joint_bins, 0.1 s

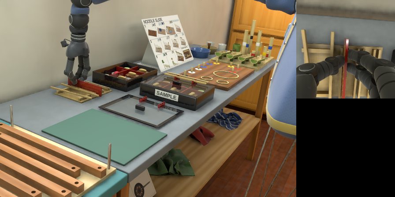R joints 101 20 -119 72 -69 10 -115, 955 -161 50, 9 -8 -99, -20 -98 6, 0, tips 0 -11 176, 15 10 178, -15 10 178. Torso joints 658. Camera 196 1080 520, 30 -89 -35, -93 -35 8

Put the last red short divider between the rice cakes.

131 129 129 130 125 129 128 0 128 128 128 128 128 128 128 128 128 128
